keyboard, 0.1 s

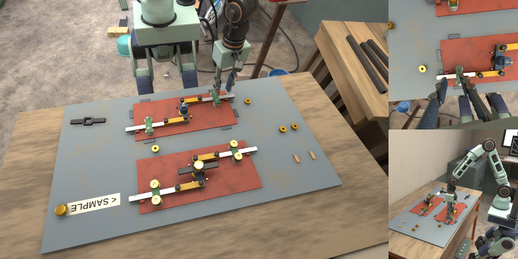R 120 524 503, 0 100 0, -93 0 -37, 36. Base. Camera 615, 2 85 52, 100 -2 0

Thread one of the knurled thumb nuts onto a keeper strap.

> d22 r1 s2 q10 z4
